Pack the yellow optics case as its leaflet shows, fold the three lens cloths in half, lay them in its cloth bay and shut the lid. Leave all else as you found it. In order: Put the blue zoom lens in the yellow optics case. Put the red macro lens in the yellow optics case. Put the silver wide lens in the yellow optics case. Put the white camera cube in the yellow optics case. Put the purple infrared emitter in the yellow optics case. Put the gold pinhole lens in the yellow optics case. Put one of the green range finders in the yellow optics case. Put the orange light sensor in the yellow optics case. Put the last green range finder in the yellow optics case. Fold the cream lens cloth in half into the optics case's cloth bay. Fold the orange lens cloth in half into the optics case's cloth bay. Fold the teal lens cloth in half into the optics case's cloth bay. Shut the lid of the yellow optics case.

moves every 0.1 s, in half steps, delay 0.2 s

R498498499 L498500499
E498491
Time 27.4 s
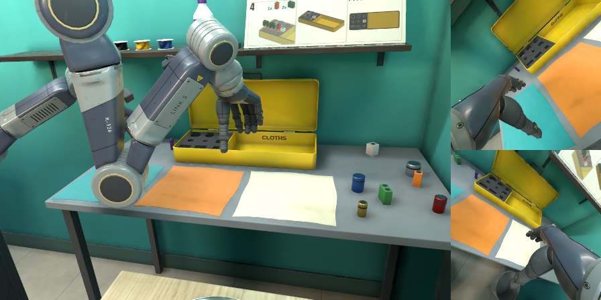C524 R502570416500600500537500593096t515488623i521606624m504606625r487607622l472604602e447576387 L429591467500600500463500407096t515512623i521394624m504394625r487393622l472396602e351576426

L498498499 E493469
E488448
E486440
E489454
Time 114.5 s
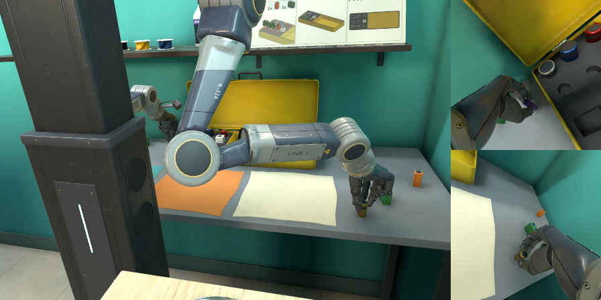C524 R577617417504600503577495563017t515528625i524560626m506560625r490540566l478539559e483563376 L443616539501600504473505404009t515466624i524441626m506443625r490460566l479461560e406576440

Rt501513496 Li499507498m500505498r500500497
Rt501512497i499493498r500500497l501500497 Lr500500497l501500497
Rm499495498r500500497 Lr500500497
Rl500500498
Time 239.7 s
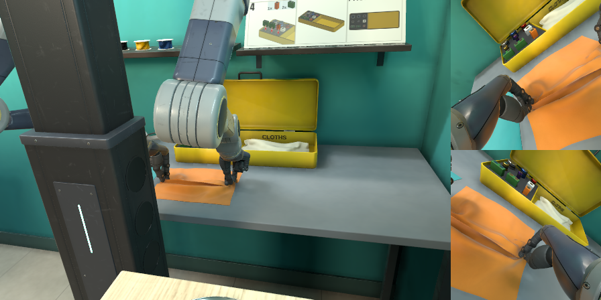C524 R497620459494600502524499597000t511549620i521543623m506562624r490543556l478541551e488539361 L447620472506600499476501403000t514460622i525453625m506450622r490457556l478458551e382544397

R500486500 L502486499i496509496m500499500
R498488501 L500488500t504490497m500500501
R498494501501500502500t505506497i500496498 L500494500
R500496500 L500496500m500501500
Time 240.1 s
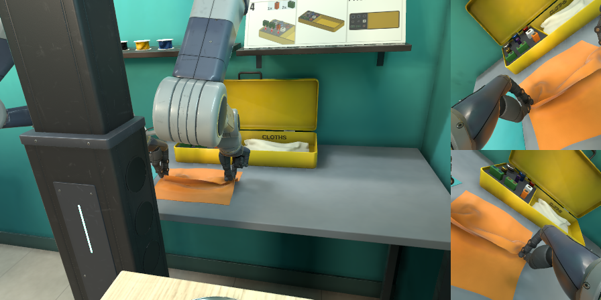C524 R497617459494600502524499597000t511549621i521542623m506562624r490543556l478541551e488538360 L447617472507600499476501403000t512459622i524452625m506449622r490457556l478458551e381543396

Lt504490496
Rt505506498i499498499
hold
hold
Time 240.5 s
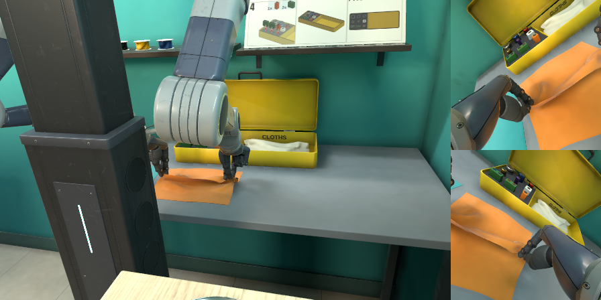C524 R497616459493600503524499597000t511549620i522541622m506561624r490543556l478541551e488538360 L447616472506600499476501403000t512459622i524453624m506449622r490457556l478458551e381543396

Rm500497498
hold
hold
hold
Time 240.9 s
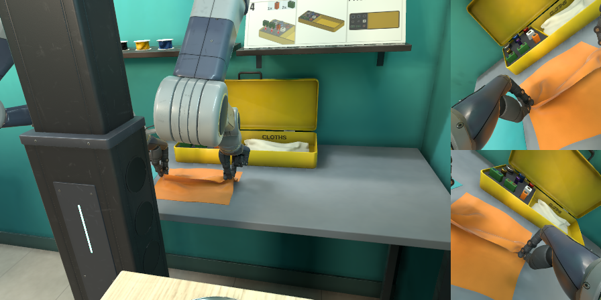C524 R497616459493600503524499597000t512549620i523541622m506561623r490543556l478541551e488538360 L447616472506600499476501403000t512460622i524454624m506449622r490457556l478458551e381543396

hold
hold
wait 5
Rt503494504i501509503m500500502r500497510l500498508
Rt503482504i501521503m500502502l501498508
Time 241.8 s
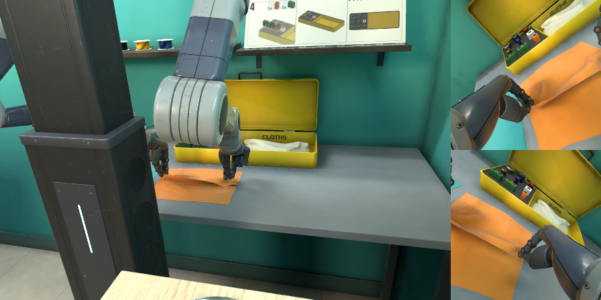C524 R497616459493600503524499597000t512549620i523541622m506560623r490543556l478541551e488538360 L447616472506600499476501403000t512460622i524454624m506449622r490457556l478458551e381543396

Rt504474504i502528504m500510502
R501500502499498498500t504473502i501527501m500518501l500500502
Rt501479500i500519499m500516500
R499500503i499512499m500510500
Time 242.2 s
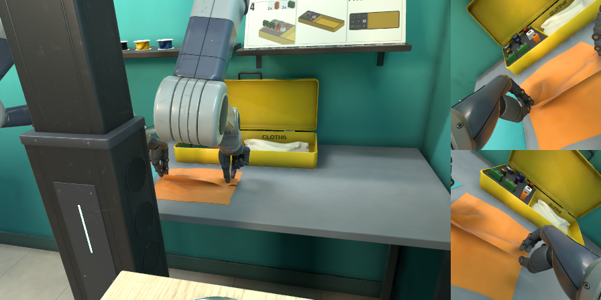C524 R497616459493600503524499597022t515529625i524564626m506567625r490540566l479539559e488538360 L447616472506600499476501403000t512460622i524454624m506449622r490457556l478458551e381543396

R500500504501498497500
R500500504
R500498504499498498500
R502498503499496498500
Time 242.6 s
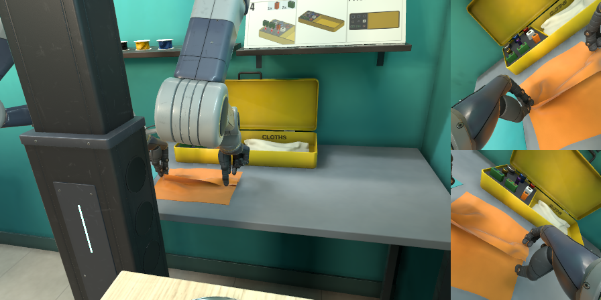C524 R497616460495600503522499597052t515514624i523580625m506580625r490540566l479539560e488538360 L447616472506600499476501403000t512460622i524454624m506449622r490457556l478458551e381543396

R502500503
R501500502501498497500
R499500503500498496500
R500500504499498498500
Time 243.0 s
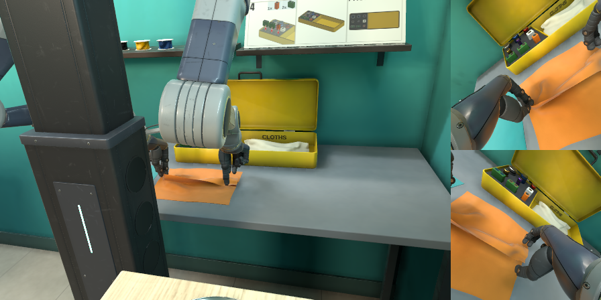C524 R497616461496600502521499598052t515513624i523580625m506580625r490540566l479539560e489539361 L447616472506600499476501403000t512460622i524454624m506449622r490457556l478458551e381543396

R500500504499496498500
R502498503
R502498503501498497500
R500500504501498497500
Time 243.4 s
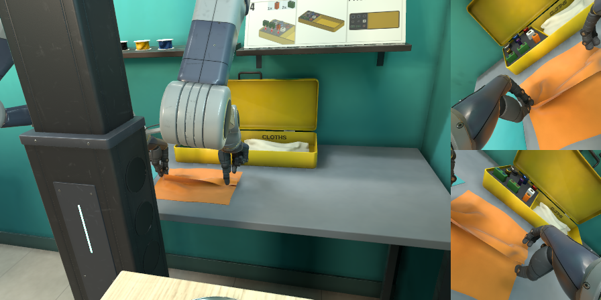C524 R497616462498600502518499598052t515513624i523580625m506580625r490540566l479539560e490540362 L447616472506600499476501403000t512460622i524454624m506449622r490457556l478458551e381543396

R499500503499498498500
R501500502499498498500
hold
R500500500
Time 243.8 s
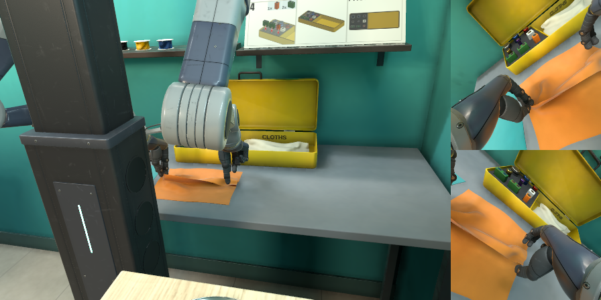C524 R498616462500600502517499599052t515513624i523580625m506580625r490540566l479539560e490540362 L447616472506600499476501403000t512460622i524454624m506449622r490457556l478458551e381543396

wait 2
R500510500
R500522500
R501526502
R501524502
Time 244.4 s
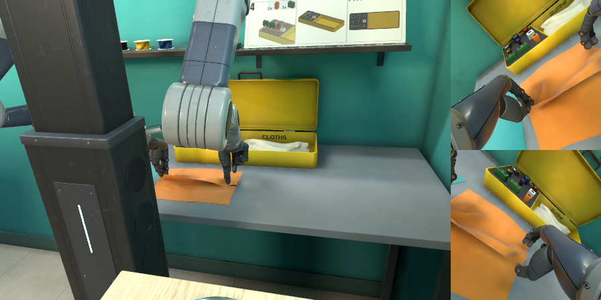C524 R498617462500600501516499599052t515513624i523580625m506580625r490540566l479539560e490541362 L447616472506600499476501403000t512460622i524454624m506449622r490457556l478458551e381543396

R500514500
hold
R500500500
hold
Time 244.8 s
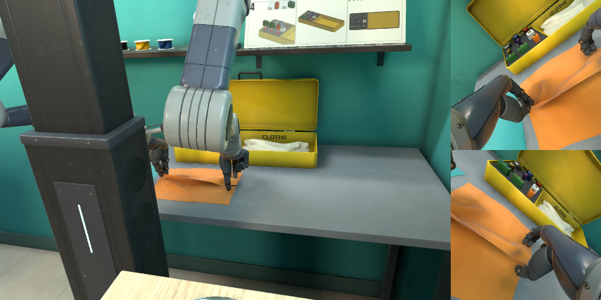C524 R498622463500600501516499599052t515513624i523580625m506580625r490540566l479539560e490542364 L447616472506600499476501403000t512460622i524454624m506449622r490457556l478458551e381543396

hold
R500502500
hold
R500502500
R500504500
hold
Rt500501500
hold
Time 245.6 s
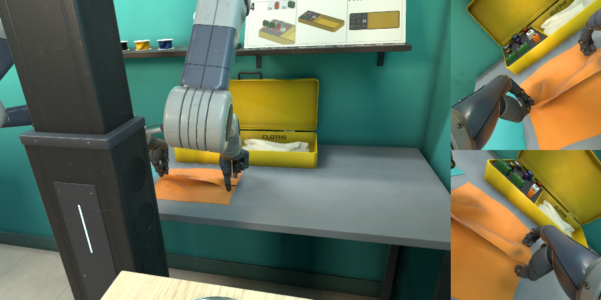C524 R498622463500600502516498599053t515513624i523580625m506580625r490540566l479539560e490542364 L447616471507600499476501403000t512460622i524454624m506449622r490457556l478458551e381543396

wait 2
R499506498t500492501i500508500m500509500
Rt500481500i500517500m500520499
R501504497t500472497i500521500m500527499
Rt501470494m500516499
R500506496i500507499m500505500
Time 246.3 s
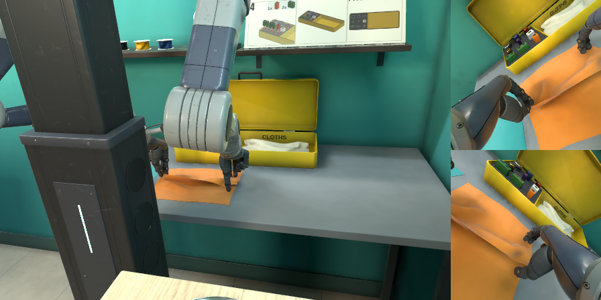C524 R498622463500600502516498599074t515505625i524593626m506595625r490540566l479539560e490542364 L447616472507600499476501403000t512460622i524454624m506449622r490457556l478458551e381543396

Rt501495498
Rt500506503m500499501
R500504500t499508504m500498501
hold
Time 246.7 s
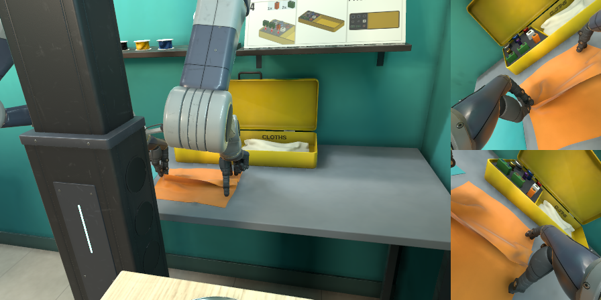C524 R498623463500600502516498599096t516482620i524605625m507606625r490540566l479539560e490542364 L447616471506600499476501403000t512460622i524454624m506449622r490457556l478458551e381543396

Rt499506502
Rt500507503i500497501m500496501
Rt500511503i500495501m500494500r500500498l500500498
Rt500510503i500496501m500494501r500500497l501500497
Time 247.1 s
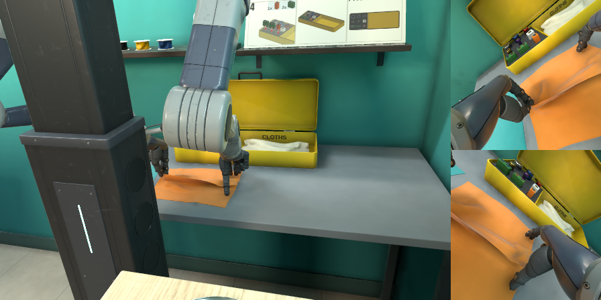C524 R498622463500600502516498599096t515486622i524604625m506606625r490540566l479539560e490542364 L447616471507600499476501403000t512460622i524454624m506449622r490457556l478458551e381543396

Rt500512504i500496501m500492501r500500497
Rt500510503m500494501r500500497l501500498
R500496500t500507502i500499500m500495500l500500498
R500488500t500505501i500501499m500497500r500501498l500501498
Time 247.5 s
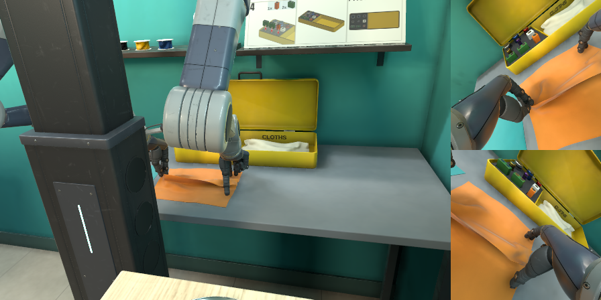C524 R498622463500600502516498599096t515489623i524599626m507603625r490540563l479539557e490542364 L447616471507600499476501403000t512460622i524454624m506449622r490457556l478458551e381543396

R501482502t499500500r500501500l500501500
R500476500t499494499i500506499m500505500r500501504l500500503
R499480498t500506500i500493500m500492500r500500505l500499505
Rt500511500i500488500m500488500
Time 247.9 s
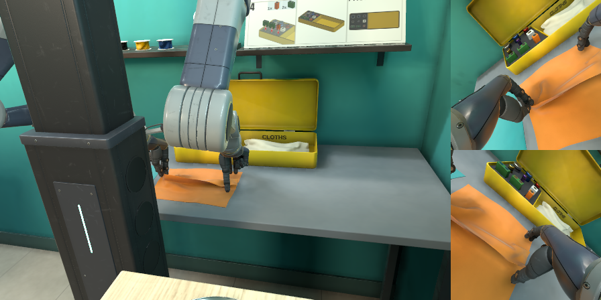C524 R498619463500600501516499599091t515494625i524600625m507599625r490541561l479540555e490542364 L447616472506600499476501403000t512460622i524454624m506449622r490457556l478458551e381543396

R500498500500498500500t500512500
R501500497t500510500i500491500m500488500
R500500496t500511500i500489500m500488500
R499500494500498500500t500512500i500489500m500488500
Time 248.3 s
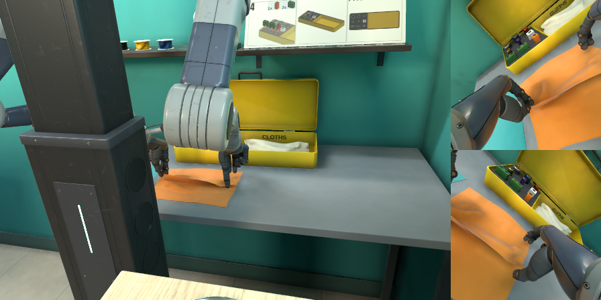C524 R498618462500600501516499599070t515505625i524589625m506589625r490540566l479539560e490541363 L447616472506600499476501403000t512460622i524454624m506449622r490457556l478458551e381543396

R499500494t500510500i500489500m500488500
R499500494500498500500t500509500i500488500m500488500
R499500494500496500500t500509500i500489500m500494500
R499500494t500509500m500495500
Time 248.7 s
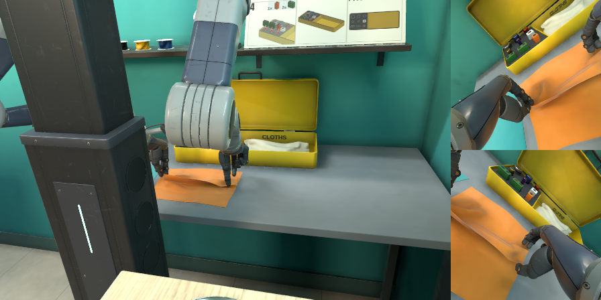C524 R498618461500600501515499599041t515518625i524575626m506572626r490540566l479539560e491540362 L447616472506600499476501403000t512460622i524454624m506449622r490457556l478458551e381543396

R499500494t500503499i500497499m500496499
R499500494497498499500t501513496i499491498m499491497r500500498l500500498
R499500494t500503499i500498499m500498499r499500500l500500499
R500500496500498500500t501509498i500496499m500497499r500500498l500500498
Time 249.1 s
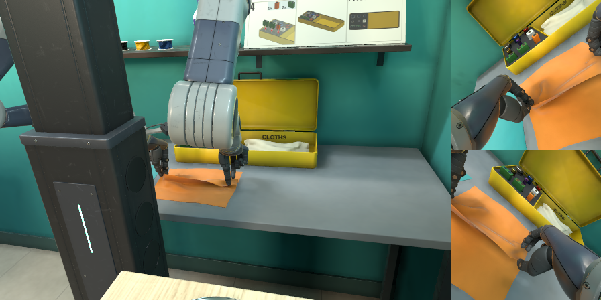C524 R497618460500600501513499599024t515526624i523565625m506565625r490540566l479539560e492540361 L447616472506600499476501403000t512460622i524454624m506449622r490457556l478458551e381543396

R500500496t499496502i501504501m500504502r500500501l500500501
R500500496500498500500
R500500496
R498500497500498500500
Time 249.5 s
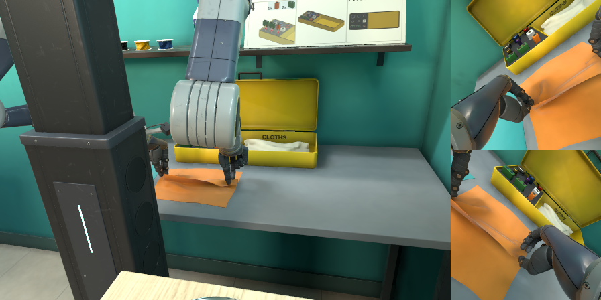C524 R497618459500600501511499599017t515532623i524563625m506563625r490540565l478539559e493539360 L447616472506600499476501403000t512460622i524454624m506449622r490457556l478458551e381543396

R499500498
hold
hold
R500502500
R499504498
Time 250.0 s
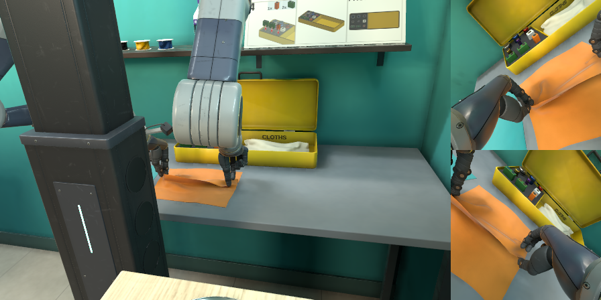C524 R497618458500600501510499599021t515529624i524565625m506565626r490540566l478539560e494539359 L447616472506600499476501403000t512460622i524454624m506449622r490457556l478458551e381543396

R499508498
R500512500
R500512500
R500512500
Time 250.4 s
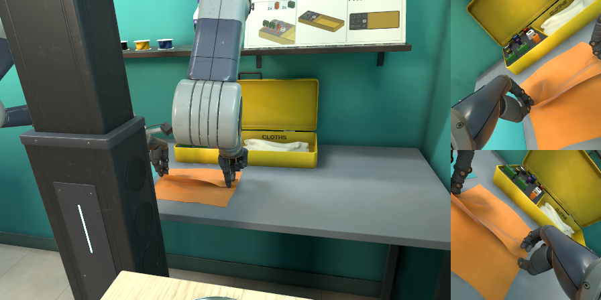C524 R497619458500600501510499600021t515529624i524565625m506565626r490540566l478539560e494539359 L447616472506600499476501403000t512460622i524454624m506449622r490457556l478458551e381543396

R500510500
R500506500
hold
hold
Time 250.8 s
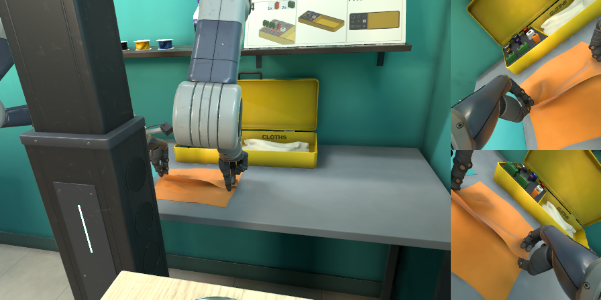C524 R497621458500600501510499600021t515529624i524565625m506565626r490540566l478539560e494540360 L447616472506600499476501403000t512460622i524454624m506449622r490457556l478458551e381543396

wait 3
R500502500
hold
R500502500
hold
R500502500t500503500i500499500m500498500
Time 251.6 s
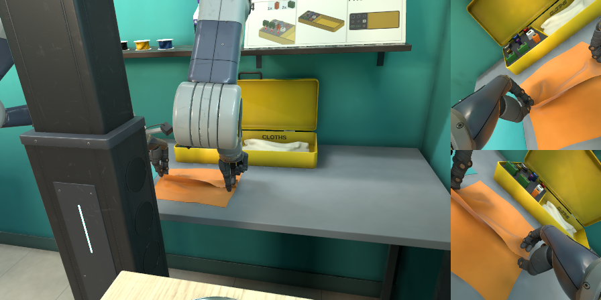C524 R497622458500600501510499599022t515529624i524565625m506565626r490540566l478539560e494540360 L447616472506600499476501403000t512460622i524454624m506449622r490457556l478458551e381543396

Rt500506500i500496500m500495500
Rm500495500
Rt500507499i500495500m500494499
Rt500502499i500495500m500495500
Ri500495500m500495500
